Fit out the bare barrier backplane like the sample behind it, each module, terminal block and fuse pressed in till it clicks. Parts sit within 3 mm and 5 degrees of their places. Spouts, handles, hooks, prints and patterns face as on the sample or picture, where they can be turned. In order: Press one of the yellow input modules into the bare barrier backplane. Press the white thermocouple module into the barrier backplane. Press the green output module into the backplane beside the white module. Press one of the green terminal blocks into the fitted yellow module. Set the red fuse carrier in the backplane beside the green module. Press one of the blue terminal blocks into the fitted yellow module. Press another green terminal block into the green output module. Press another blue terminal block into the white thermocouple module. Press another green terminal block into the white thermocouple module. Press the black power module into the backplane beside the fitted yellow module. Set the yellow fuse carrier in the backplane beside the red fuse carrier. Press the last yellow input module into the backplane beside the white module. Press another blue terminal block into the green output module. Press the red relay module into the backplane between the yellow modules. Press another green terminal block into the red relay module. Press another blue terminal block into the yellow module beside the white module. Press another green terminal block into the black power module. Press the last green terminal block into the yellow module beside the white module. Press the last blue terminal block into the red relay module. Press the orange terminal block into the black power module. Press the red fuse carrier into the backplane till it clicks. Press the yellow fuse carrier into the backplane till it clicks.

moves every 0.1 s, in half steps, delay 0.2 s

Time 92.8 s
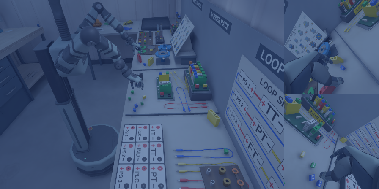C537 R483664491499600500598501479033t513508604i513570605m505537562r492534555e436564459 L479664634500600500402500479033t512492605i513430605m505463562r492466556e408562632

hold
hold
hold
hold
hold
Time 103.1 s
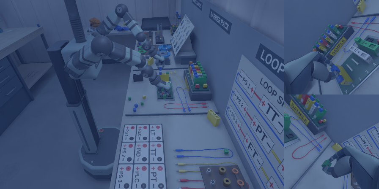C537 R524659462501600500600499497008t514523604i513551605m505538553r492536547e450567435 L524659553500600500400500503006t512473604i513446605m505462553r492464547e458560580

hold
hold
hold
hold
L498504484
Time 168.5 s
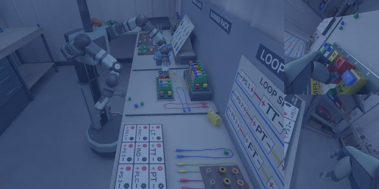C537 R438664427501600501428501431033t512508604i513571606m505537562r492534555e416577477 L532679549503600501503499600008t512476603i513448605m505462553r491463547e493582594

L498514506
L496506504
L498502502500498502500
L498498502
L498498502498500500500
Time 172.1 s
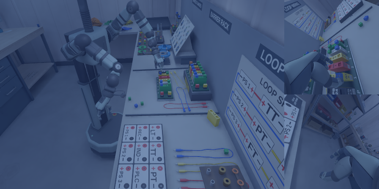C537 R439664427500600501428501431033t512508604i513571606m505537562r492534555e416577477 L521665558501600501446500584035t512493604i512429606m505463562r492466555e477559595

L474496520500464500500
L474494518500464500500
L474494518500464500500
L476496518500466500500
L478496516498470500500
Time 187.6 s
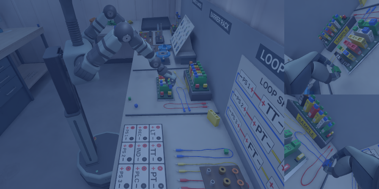C537 R536661489500600499600500498007t513525604i513552605m505538552r492536547e474562458 L510660576500600499400500502009t513477604i513450605m505462553r492464547e440559569

hold
L514502486
L534506470
L554508452
L568510436498500498500
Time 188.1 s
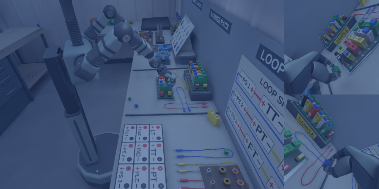C537 R536661489500600499600500498007t513525604i513552605m505538552r492536547e474562458 L512661574500600499400500502009t513477604i513450605m505462553r492464547e442561567

L574512428e538552476
L576514430e538560480
L572518434500498498500e538570486
L564524442e536574486
L542530462e528566488
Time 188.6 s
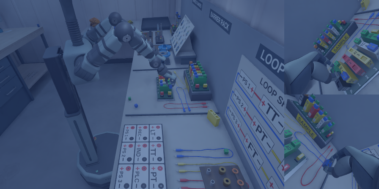C537 R536661489500600499600500498007t513525604i513552605m505538552r492536547e474562458 L532664557501600499400501502009t513477604i513450605m505462553r492464547e451575561

L520532480e518550496
L506520492498500498500
hold
L496498502500500498500
hold
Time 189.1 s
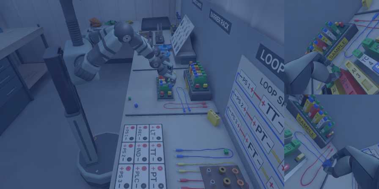C537 R536661489500600500600500498007t513525604i513552605m505538552r492536547e474561458 L541671549501600499400501501009t513477604i513450605m505462553r492464547e455585559

hold
hold
hold
L496496502
L496496504
hold
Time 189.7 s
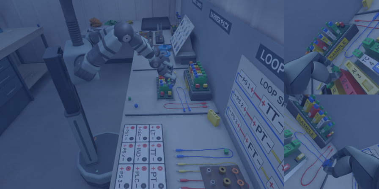C537 R536661489500600500600500498007t513525604i513552605m505538552r492536547e474562458 L541671549502600499400502501009t513477604i513450605m505462553r492464547e455584559

hold
hold
L494500502504500498500
L490502504506502498500
L490502502
L494500502502500500500
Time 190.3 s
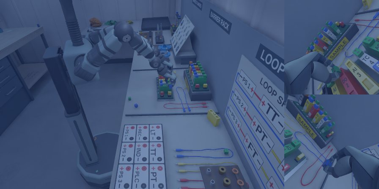C537 R536661489500600499600500498007t513525604i513552605m505538552r492536547e474562458 L540671550502600501400502502009t513477604i513450605m505462553r492464547e455584559

hold
hold
L496502500
L496504500500502498500
L496508500
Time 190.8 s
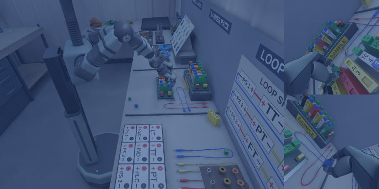C537 R536661489500600500600500498007t513525604i513552605m505538552r492536547e474562458 L540671550502600502400502502009t513477604i513450605m505462553r492464547e455584558

L496510502
L498506502
hold
hold
L496506500498500500500t502481494i503517493
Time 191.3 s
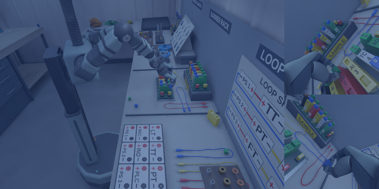C537 R536661489500600499600500498007t513525604i513552605m505538552r492536547e474562458 L539674550503600502400503503009t513477604i513450605m505462553r492464547e455585559

L494516500498498502500t504470487i506528485m500500501r500500501
L494520502498498502500t505463481i508534479
L490526502498500504500r499500500
L490534504496500506500i508535478r500500499
L488540504m500500499
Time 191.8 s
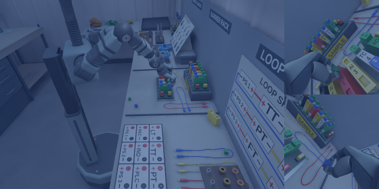C537 R535660489500600500600500498007t513525604i513552605m505538552r492536547e474562458 L539675550503600501400503502007t513475604i513450605m505462554r492464548e456587559

L488540502
L488536500
L492526500
L494514500500500504500
L496506500500500500500
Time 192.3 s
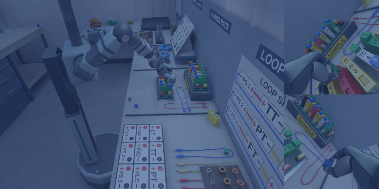C537 R535661489500600500600500498007t513525604i513552605m505538552r492536547e474562458 L539675551502600499400502501007t513475604i513450605m505462553r492464547e456587560

L498500500e500502508
L498498500
hold
hold
hold
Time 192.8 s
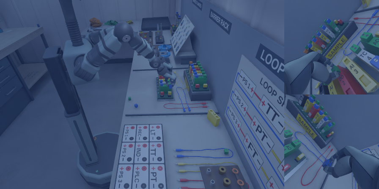C537 R536661489500600499600500498007t513525604i513552605m505538552r492536547e474562458 L539675551502600499400502501007t513476604i513450605m505462553r492464547e456587561

R492500520 Lt502480493i504520491
R488500536 L498502500t500501500i500501500
R490500530 Li500499500
hold
R498500502 Lt500499500i500499500
L496498500t500500499i500499500
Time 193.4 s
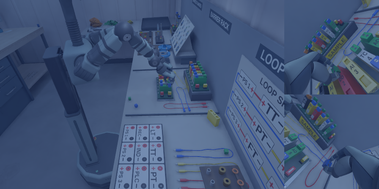C537 R534661494500600499600500498007t513525604i513552605m505538552r492536547e474562462 L540675551502600499400502501011t513479604i513449606m505462553r492464547e456587561

L496482502t500503500i499495500
L494464506t500507500i499490499m500500502r500501504
L484458518500506500500t500509500i500488499m500501506r500502505
R494498506 L472464534500514500500t500510501i500488500m500501504r500502506
R488500538 L460474556500520500500t500509500i500490500m500501506r500501505
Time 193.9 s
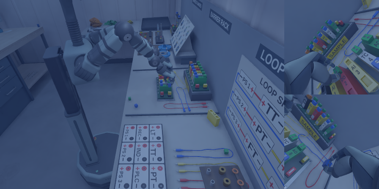C537 R535661494500600499600500498007t513525604i513552605m505538552r492536547e474562462 L539672551502600499400502501016t513481604i512444605m505462553r492465548e455584561

R480502574500498498500 L448480572500526500500t500505500m500500505
R474502594 L440486584500530500500t500502500i500497500
R472504600502500498500 L434492588500532502500r500500501
R472504598502500498500 L432494588500534502500
R474504594 L432494588500534502500
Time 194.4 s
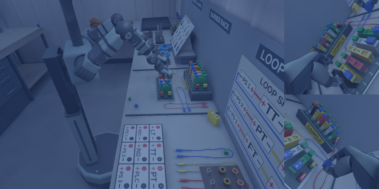C537 R531662509501600500600499499007t513525604i513552605m505538552r492536547e473564476 L527665568502600499403502524033t513492604i512430605m505463562r492466555e446572579

R474506592502500498500 L434494586502534502500
R476512586 L438494582502532500500
R480520566 L444494572502528500500
R486526544 L452496560500524502500
R494532520 L466496544500518502500
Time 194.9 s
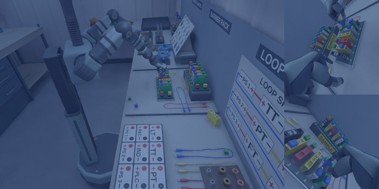C537 R525664535502600501600498499007t513525604i513552605m505538552r492536547e469571493 L509664591501600500415501552034t513492604i512430605m505463562r492467555e437570596

R498532502 L476498528502512500500
R500520494502498498500 L488498512502506500500
hold
R498498496500500500500
hold
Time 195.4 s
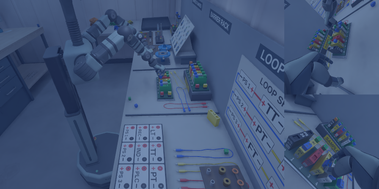C537 R524672539503600501600497500007t513525604i513552605m505538552r492536547e470575497 L503664601500600500422500563034t513492604i512430605m505463562r492467555e435571600

L498498498
hold
hold
L498498494
R500500494t502513496i502486495 L500498492
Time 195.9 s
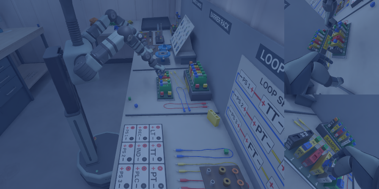C537 R524671539503600501600497500007t513525604i513552605m505538552r492536547e470576497 L502664601500600500422500562034t513492604i512430605m505463562r492467555e435571600

hold
hold
R498498498
hold
hold
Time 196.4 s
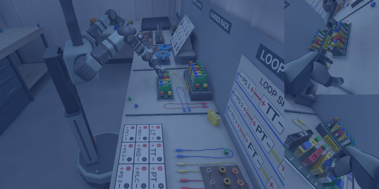C537 R524672539503600501600497500007t513525604i513552605m505538552r492536547e470576497 L503664600500600500422500562034t513492604i512430605m505463562r492467555e435571600

R498500494500496500500
R498504492
R500506494500496500500
R498506496
R498508498
R498510498
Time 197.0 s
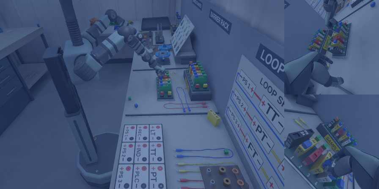C537 R524673538502600501600498503007t513525604i513552605m505538552r492536547e471576496 L503664600500600500422500562034t513492604i512430605m505463562r492467555e435571600

R498506498
R498502496
hold
hold
R498506496504502502500t501517495i503483494m500500501
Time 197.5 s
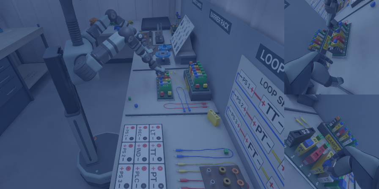C537 R524674538502600501600498503007t513525604i513552605m505538552r492536547e471577496 L503664600500600500422500562034t513492604i512430605m505463562r492467555e435571600

R496514496506504502500t503528488i506473486r500500501
R496518494504504502500t504535483i507466480
R494522494502502504500t504535482
R492528494
R492532494i507466479r500500499
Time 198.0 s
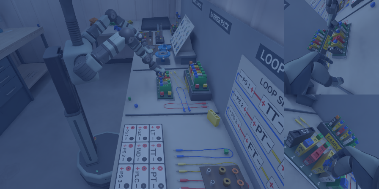C537 R524676538502600504600498500006t513526604i513552605m505538553r492536548e473578495 L502664600500600500422500562034t513492604i512430605m505463562r492467555e435571600

R492532494t504534482i507466480
R492530494 L502500498
R494522496
R496510496498500504500
R498504498498500502500
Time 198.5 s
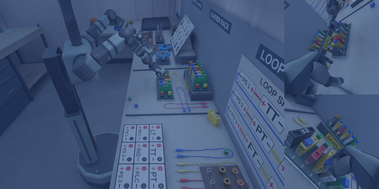C537 R524676538502600505600498500006t513527604i513552605m505538553r492536547e473579495 L502664600500600500422500562034t513492604i512430605m505463562r492467555e435571600

R498498498
R498496498500500498500
R498498498
hold
hold
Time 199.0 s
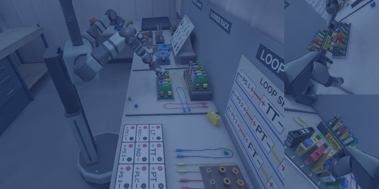C537 R524676538501600504600499500006t513526604i513552605m505538553r492536547e472578495 L503664600500600500422500562034t513492604i512430605m505463562r492467555e435571600

R498500498t503528488i505473487
Rt501510497i502490497
Rt500499500i500501500
hold
Rt500499500
R498498498i500500499
R498482496t500498500i500502500
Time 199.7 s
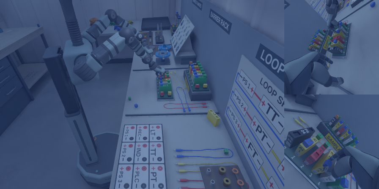C537 R524676538502600504600498500010t513524604i513554605m505538553r492536547e472578496 L503664600500600500422500562034t513492604i512430605m505463562r492467555e435571600

R498464490500498500500t500493500i500507500m500499502r500499502
R500458470500494500500t500490500i500511500m500499506r500498505
R500464448500490500500t500489500i500512500m500499506r500498507
R500474422500486500500t500490500i500511500m500500505r500499505
R500482402498482500500i500506500m500500504r500500504
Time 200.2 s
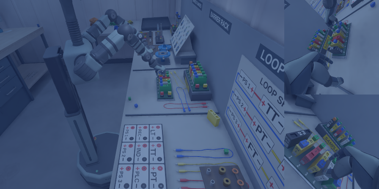C537 R524669534502600504600498503021t513516604i513563605m505537557r492534550e471573492 L503664600500600500422500562034t513492604i512430605m505463562r492467555e435571600

R502488392498480502500e516470402
R500492390498480502500e514478392
R498494390500480500500
R498496390500480500500
R500496388498478500500
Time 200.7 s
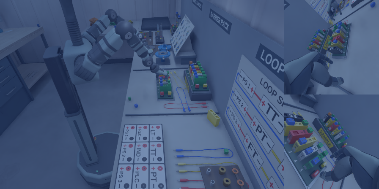C537 R524665505501600503598499522033t513508604i513571605m505537562r492534555e474562463 L503664600500600500422500562034t513492604i512430605m505463562r492467555e435571600

R500496390498478500500
R500498388498480500500
R500498390498480500500
R500498390498478500500
R500496390498478500500
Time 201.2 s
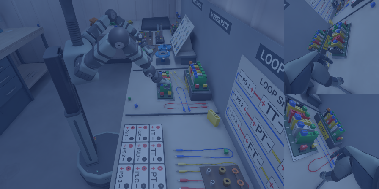C537 R524665476500600502592499540033t513508604i513571605m505537562r492534555e468562433 L503664600500600500422500562034t513492604i512430605m505463562r492467555e435571600

R498496390496478500500
R498496394496478500500
R500496402498480500500
R500496414498484500500
R498498434498488500500
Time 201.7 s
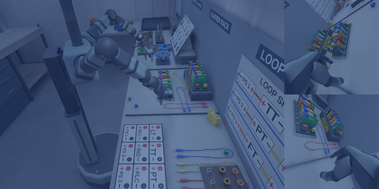C537 R524664447500600501582500557033t513508604i513571605m505537562r492534555e458566414 L503664599500600500422500562034t513492604i512430605m505463562r492467555e435571600

R498498456500492500500e490512480
R498498478500496500500
hold
hold
hold
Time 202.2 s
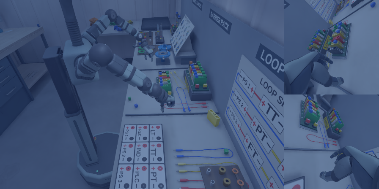C537 R525664436500600501578500563033t513508604i513571605m505537562r492534555e455568409 L503664599500600500422500562034t513492604i512430605m505463562r492467555e435571600

hold
hold
R496498504
hold
hold
hold
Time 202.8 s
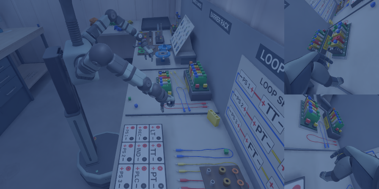C537 R524664437500600500578500563033t513508604i513571605m505537562r492534555e455568410 L503664599500600500422500562034t513492604i512430605m505463562r492467555e435571600

B499499501
B496495506
B490488513
B484480521
B479474528
B475468535
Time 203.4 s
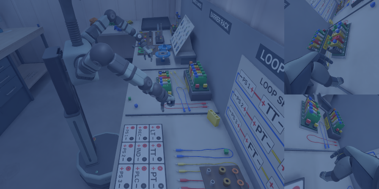C537 R525664438500600500577500564033t513508604i513571605m505537562r492534555e455568408 L500664600500600500421500561034t513492604i512430605m505463562r492467555e432571598

B471462540
B468457545
B465453550
B463449554
B460446557
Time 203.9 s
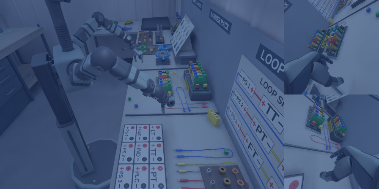C537 R525663435500600500566500575033t513508604i513571605m505537562r492534555e462568394 L476664591500600500412500548034t513492604i512430605m505463562r492467555e406571577

B458443559
B458443560
B458443560
B459444559
B460446557
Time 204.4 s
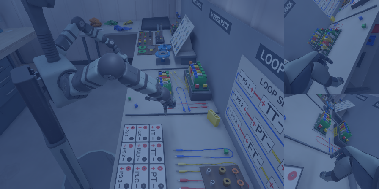C537 R526663431500600500550500586033t513508604i513571605m505537562r492534555e471568381 L447664575500600500405500530034t513492604i512430605m505463562r492467555e384571551

B462448555
B464451551
B467455548
B470461543
B474466536
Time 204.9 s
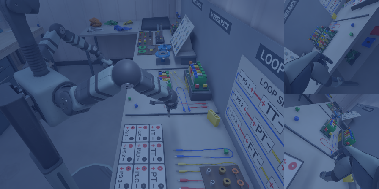C537 R529664428500600500529500596033t513508604i513571605m505537562r492534555e488568366 L419664551500600500400500508034t513492604i512430605m505463562r492467555e361571510

B478472529
B483479523
B489486516
B494493508
hold
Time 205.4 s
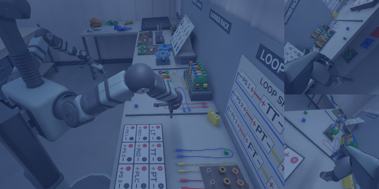C537 R530664427499600500518500598033t513508604i513571605m505537562r492534555e496568361 L407664535500600500400500496034t513492604i512430605m505463562r492467555e355571491

hold
hold
hold
hold
hold
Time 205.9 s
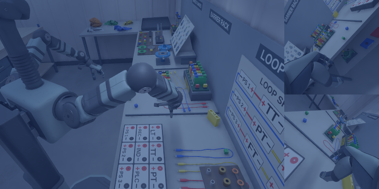C537 R530664428500600500517500599033t513508604i513571605m505537562r492534555e496568361 L406664535500600500400500495034t513492604i512430605m505463562r492467555e355571490

hold
hold
R512500490500500496500 L514502490
R528502480498500492500 L534504480
R548504468498500488500 L556506468
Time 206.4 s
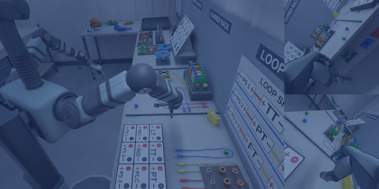C537 R530664427500600500517500599033t513508604i513571605m505537562r492534555e496568361 L406664535500600500400500495034t513492604i512430605m505463562r492467555e355571490

R562506458498500484500 L570508462
R574508452498500480500 L580510456
R580508448496500478500 L584510454
R580508448496500478500 L584510454
R580508448496500478500 L584510456500498500500
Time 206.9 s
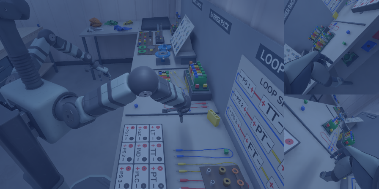C537 R547666417514599498517499599033t513508604i513571605m505537562r492534555e498571359 L424666526500600500400500495034t513492604i512430605m505463562r492467555e368572487

R582508446496500478500e516536490 L584512456
R582508446496500478500e518542490 L584514456
R582508446496500478500e518546492 L584518454500500498500
R580510448496500478500 L580524456
R580514450496500478500 L570532462
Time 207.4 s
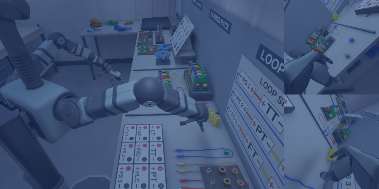C537 R568668404531595495517500599033t513508604i513571605m505537562r492534555e501578357 L445669515499600500400499494034t513492604i512430605m505463562r492467555e380575483

R576520452496500478500 L558538468
R566530456498500480500 L536540480
R552536464498500484500 L514534490
R528536476498500490500 L500518498
R508532488 L496504500
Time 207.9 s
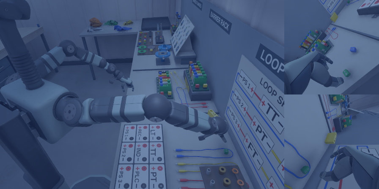C537 R590674391548587492516500599033t513508604i513571605m505537562r492534555e506595356 L463678506500600500400500494034t513492604i512430605m505463562r492467555e392585479

R498518494
R496504498500502498500
L496498498498500500500
hold
hold
